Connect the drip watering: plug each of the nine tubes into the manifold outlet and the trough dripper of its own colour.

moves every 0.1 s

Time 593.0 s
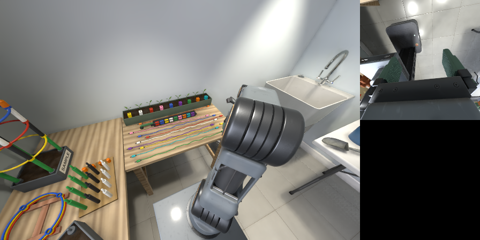C544 R571619358500600500592500539094e533541287 E477544

hold
B501500496
B504500487
B508500473
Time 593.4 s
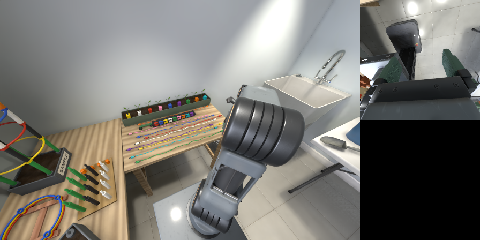C544 R571619358500600500592500539094e533541287 E477544

B512500458
R501500500 B515499445
B517499436
B520499429
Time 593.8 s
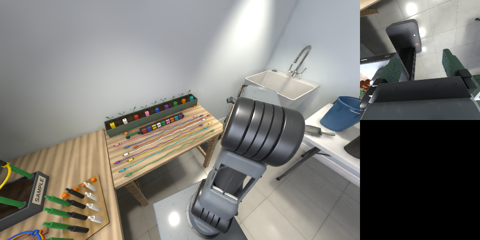C544 R571619358500600500592500539094e533541286 E477544

B522498425
B523498421
B522498420
B521498424
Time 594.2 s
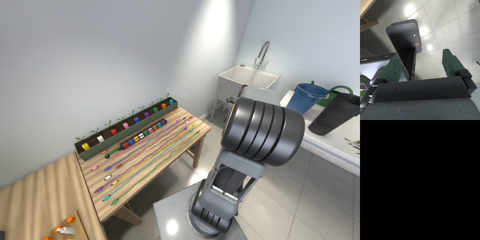C544 R571619358500600500592500539094e533541287 E477544

B520498429
B519499437
B516499447
B512499458
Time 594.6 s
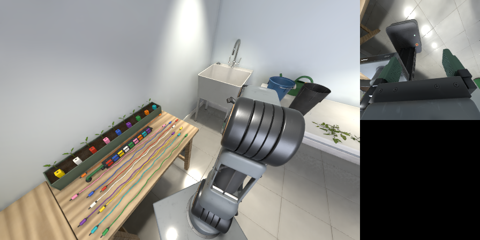C544 R571619358500600500592500539094e533541286 E477544

B509499469
B505500483
R499500500 B505500500
R499500500 B515500518
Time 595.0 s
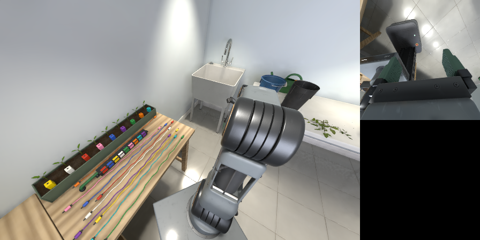C544 R571619358500600500592500538094e533541287 E477544

B531501538
B544502555
R498500502 B551503564
B551503562
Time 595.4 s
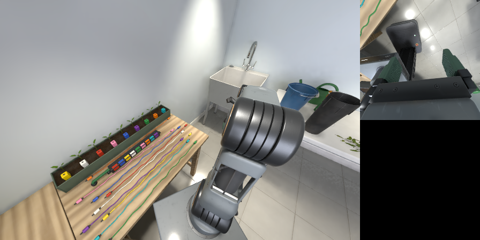C544 R570619358500600500592500539094e535541284 E477544

R499500500 B544502553
B531501537
B515500517
R502499498
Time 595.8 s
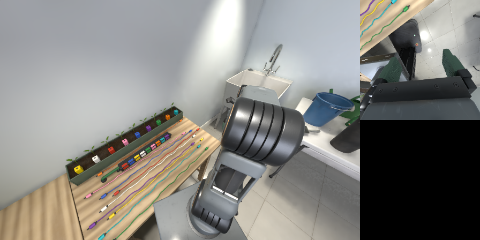C544 R570619358500600499592500539094e534541287 E477544

hold
R501500499
hold
hold
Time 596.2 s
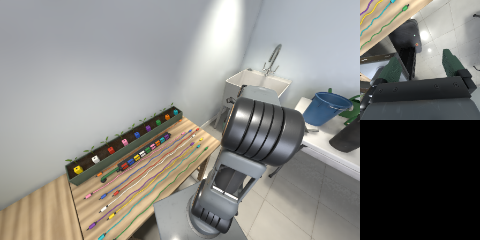C544 R571619358500600500592500539094e533541287 E477544

hold
hold
hold
R500503500e500503500
R500509500e500509500
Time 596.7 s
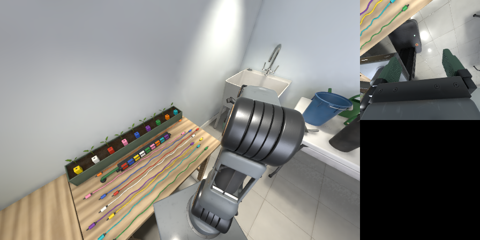C544 R571619358500600500592500539094e533541287 E477544

R500516500e500516500
R500521500e500520500
R500526500e501522501
R500526500e501522501
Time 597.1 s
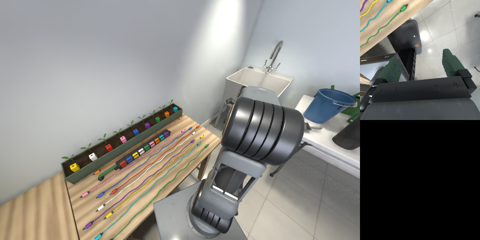C544 R571620358500600500592500539094e534540287 E477544

R500523500e500522500
R500523500e500522500
R500521500e500522500
R500520500e500521500
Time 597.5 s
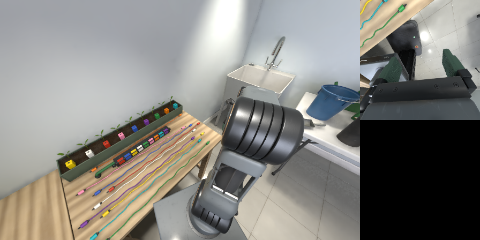C544 R571621358500600500592500539094e534540287 E477544

R500520500e500521499
R500521500e500521500
R500521500e500521500
R500520500e500521500
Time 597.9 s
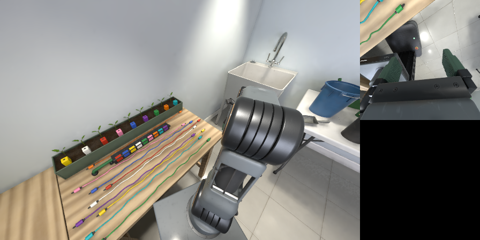C544 R571621358500600500592500539094e534540287 E477544

R500521500e500521500
R500520500e500521500
R500517500e499521499
R500511500e499518498
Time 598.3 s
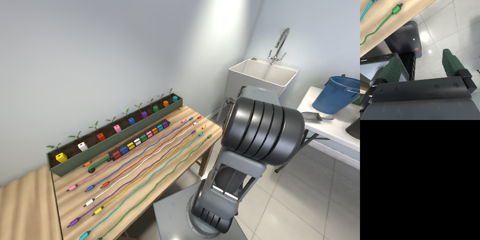C544 R571620358500600500592500539094e533540287 E477544

hold
hold
hold
hold
hold
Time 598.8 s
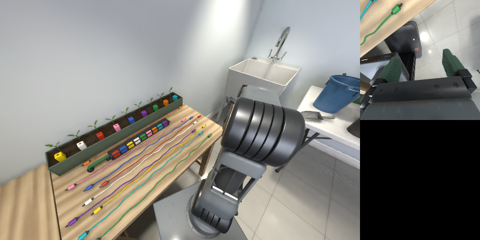C544 R571619358500600500592500539094e533541287 E477544

E504502
E524509
E553520
E579530
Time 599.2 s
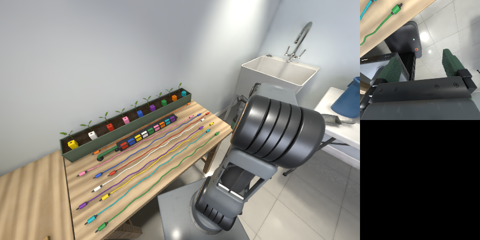C546 R585618349500600500596500527094e540541283 E484547

E587533
E573527
hold
hold
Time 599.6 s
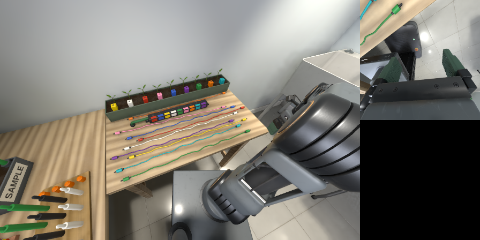C552 R614616323500600500600500500094e552539272 E500552

hold
hold
hold
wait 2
R497500511501499500478
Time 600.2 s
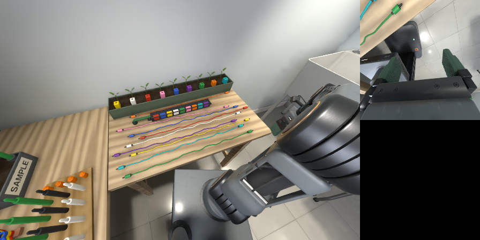C553 R616616320500600500600500498094e553539270 E501553

R495500522502497500500
R492500533502496501500
R491500539503496501500
R488500547504496501500
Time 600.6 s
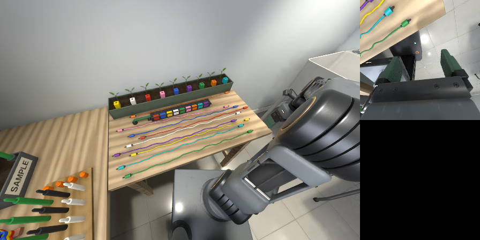C553 R613616332499600503600501502083e555540275 E501553

R487500550504496500500
R487500551503496500500
R488500551503496500500
R488500550504496501500
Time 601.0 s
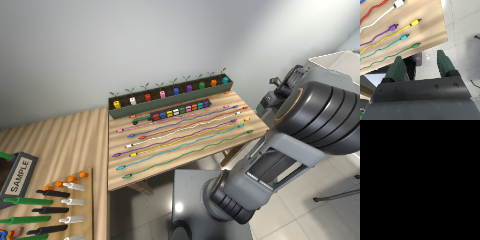C553 R608616353499600507600501508072e560543284 E501553

R488500548504496501500
R492500531
R497500512501499500500
hold
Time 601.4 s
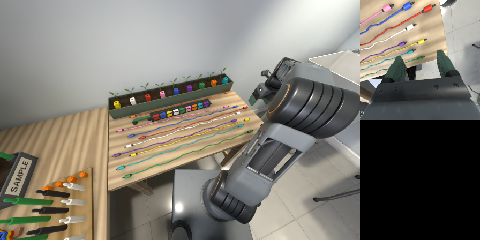C553 R604616366498599510599501512072e562546292 E501553

hold
hold
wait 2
R501499499
hold
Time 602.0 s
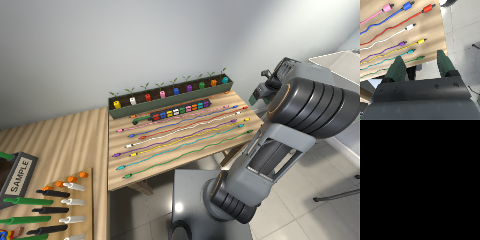C553 R605616366498599510599501512072e562546292 E501553

hold
hold
R497503511501498500500
R495505524502497500500
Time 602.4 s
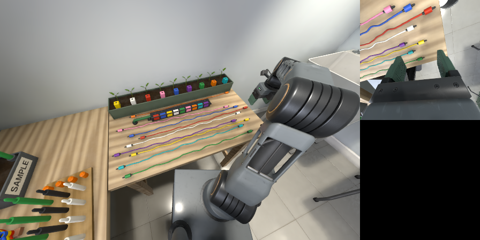C553 R604616369497599511599501514072e562546293 E501553

R492508537503496501500
R491509543504496501500
R489511549504496500500
R489514553504496500500
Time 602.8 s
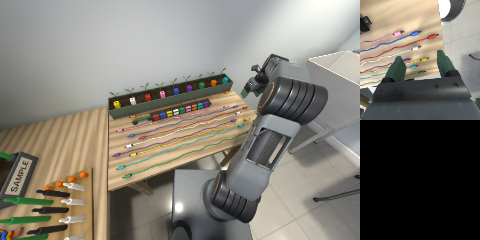C553 R600620387496599515598501519072e565553304 E501553

R488517554504495501500
R488519553504495501500
R488522552504495500500
R489525550504496500500
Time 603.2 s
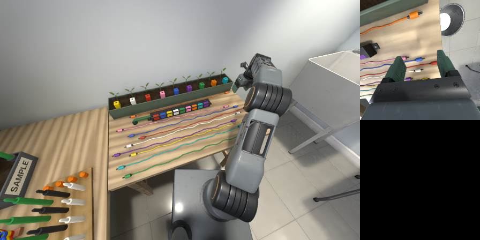C553 R596629409494598520596501526072e567567319 E501553

R491528543504496501500
R493529534504496501500
R495528523504496500500
R496523514503496500500
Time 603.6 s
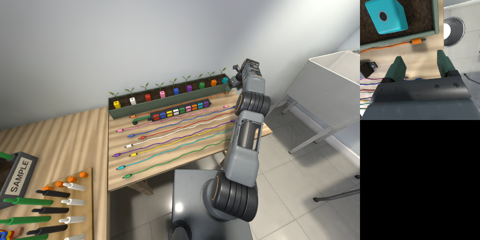C553 R593641421492597524595500532072e568584330 E501553

R499513507
hold
hold
hold
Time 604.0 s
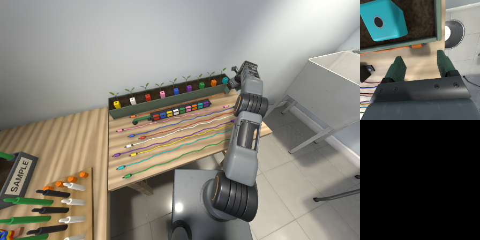C553 R593643423491597524594500533072e568587331 E501553

R497504503500499500463
R494509507
R493514508500498500500
R495515507500498500500
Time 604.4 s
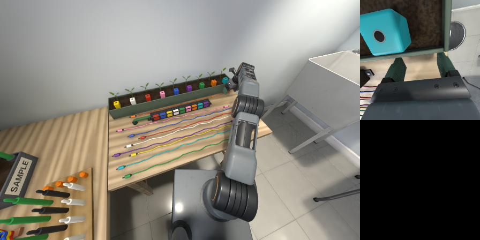C553 R591647425491597524594500535070e568591333 E501553

R497515505500498500500
R498516504500498500500
R499512502
R500509500
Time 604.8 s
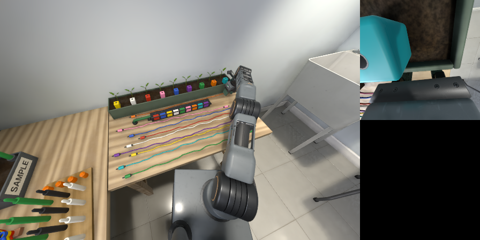C553 R590652427491597524593500537036e568596335 E501553

R500506499
hold
R499506500499500501484
hold
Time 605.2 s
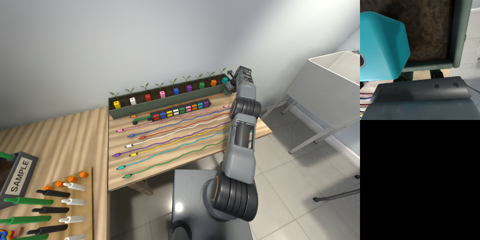C553 R590652427491596525593499537035e568596335 E501553

hold
hold
hold
hold
R501504494
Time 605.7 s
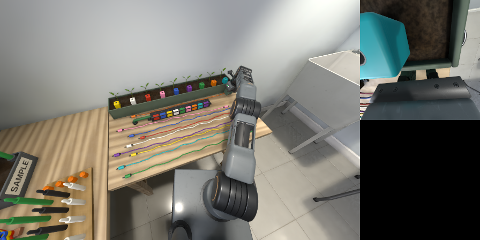C553 R590651427490596525593500537023e568596335 E501553

R505499483499502500500
R508499474499503500500
R509504472500503500500
R507506480500503500500
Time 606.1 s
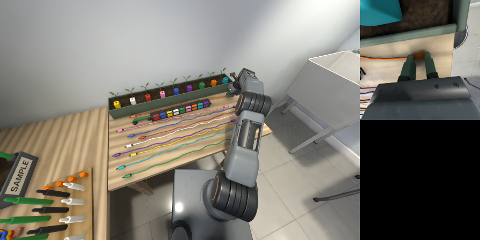C553 R592651419491596526594500534023e568582329 E501553

R504506488
hold
hold
hold
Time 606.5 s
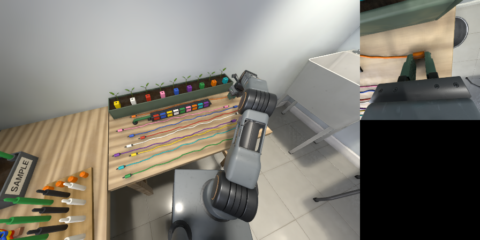C553 R593652416491596527595500532023e569579327 E501553

R500505499498500499517
hold
hold
hold
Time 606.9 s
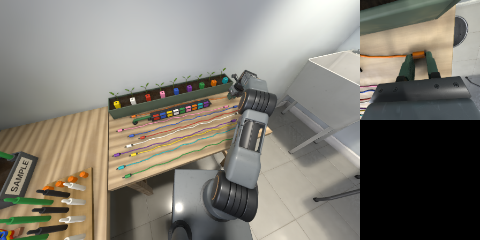C553 R594652416492596526595500532033e568579327 E501553

R500505499
hold
R500500500
R500494500
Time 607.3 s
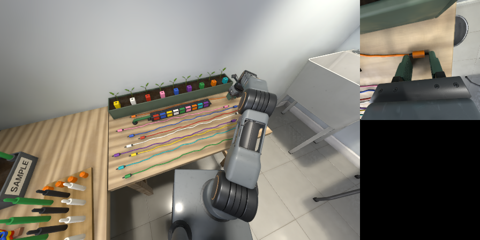C553 R593652415492596525595500532040e568579327 E501553

R500487501499499500492
R500483501499498499500
R500481501498496496500
R501477500496491491500
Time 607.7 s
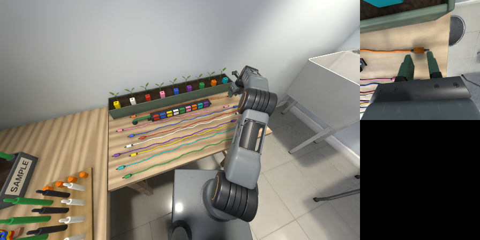C553 R594646415493597523594498535032e568578327 E501553

R502472500494488488500
R502470500494487487500
R502468501494487487500
R501467501494487487500
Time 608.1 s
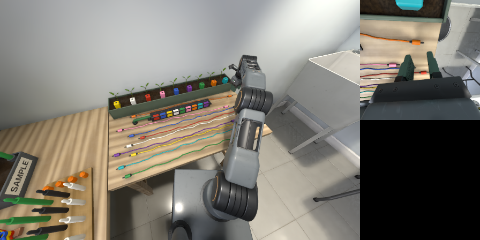C553 R595632416509599514583484554032e565578328 E501553

R501468500493487487500
R500468500493487487500
R500469499494487487500
R499470498494487487500
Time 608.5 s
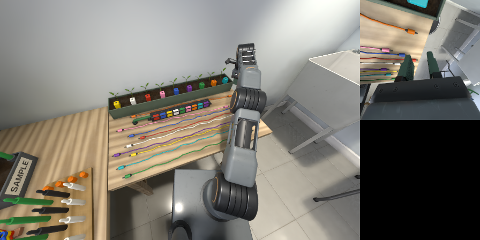C553 R594619415525596509567476570032e561580329 E501553

R498469496494487487500
R497470495494487487500
R495472496494487487500
R492476498494488487500
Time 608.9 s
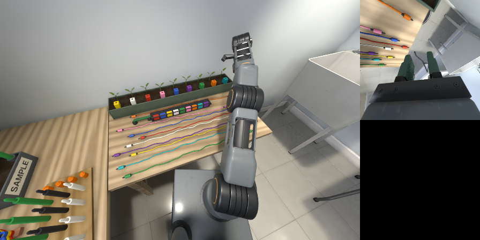C553 R593607414540592507550472582032e557576329 E501553

R491490500494488487500
R492508500493487487500
R494522499494487487500
R495528500494487487500
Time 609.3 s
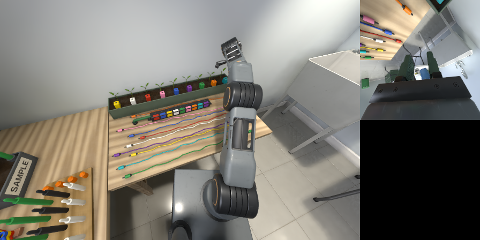C553 R590610414557582508526473593032e552571326 E501553

R497529500494487487500
R497529501494487487500
R498528501494487487500
R498528502494487487500
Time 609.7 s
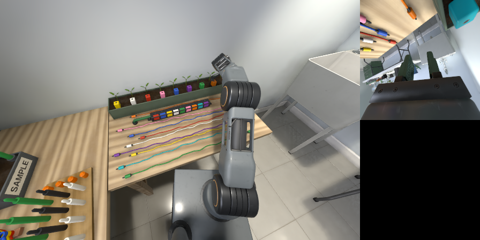C553 R589622414569571513503479598032e548569325 E501553

R498529502494487487500
R498529502494487487500
R498527502494487487500
R498525502494487488500
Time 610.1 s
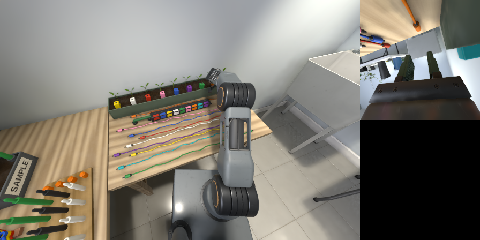C553 R588634415578559521481490598032e546571326 E501553

R498521501494488488500
R498516501495489489500
R498510502496493493500
R499505501498497497500
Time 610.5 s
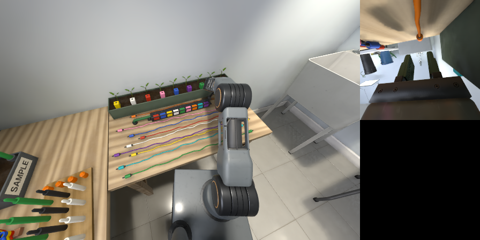C553 R587640416582550528468500595032e545573328 E501553

hold
hold
hold
R505504503500499500491
R510508506
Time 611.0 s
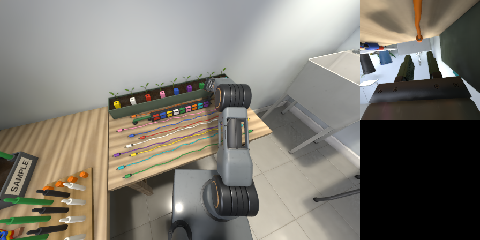C553 R588641416582550529467500594032e545573328 E501553

R512513507
R510514507
R507516505
R504515503500499500500
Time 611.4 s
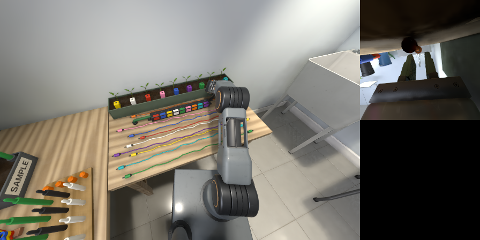C553 R592647419582550529467500594023e547578331 E501553

R502512501
R501510500
hold
R500503500500500500477
hold
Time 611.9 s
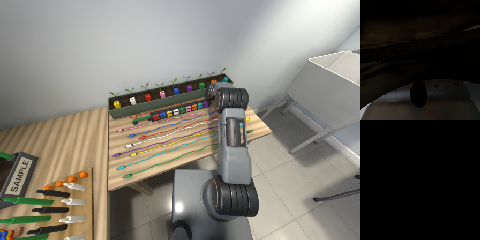C553 R592650419582550529466500594023e548580332 E501553

hold
hold
hold
hold
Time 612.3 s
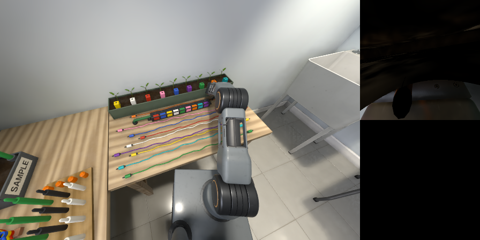C553 R593650419582550529466500594013e548580332 E501553

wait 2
R498494500
R496484500500500501500
R495470498502503503500
R493463497504506507500
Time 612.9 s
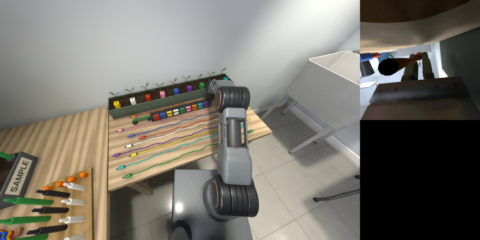C553 R591645419581550529467500594013e547577330 E501553

R491458496505508510500
R489455495506510513500
R488456494507511514500
R486457493507512514500
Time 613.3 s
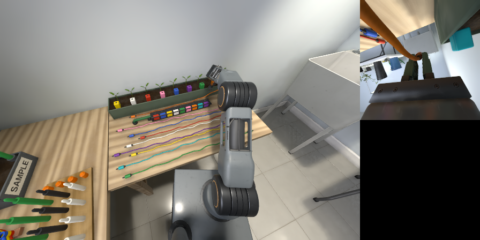C553 R587626416575562523482486597013e546568325 E501553

R483457491507512514500
R481458489507512514500
R479461486507512514500
R476465485507511514500
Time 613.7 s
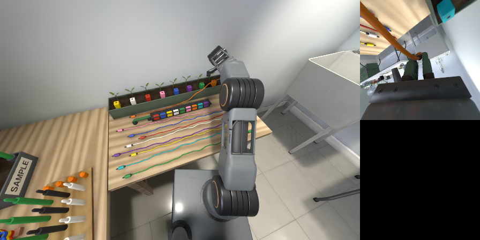C553 R579608412565574518503474596013e545561319 E501553

R473469483507511514500
R471472481507511514500
R469477479507512514500
R467482478507512515500
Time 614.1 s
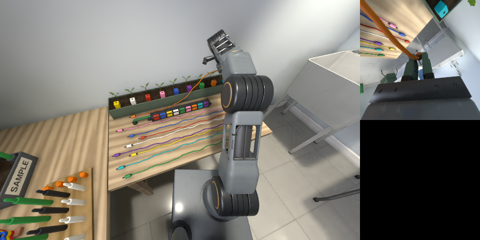C553 R569597405554583517522467592013e542554311 E501553

R466487477507512514500
R465491476507512514500
R465494475507511514500
R465496476507511515500
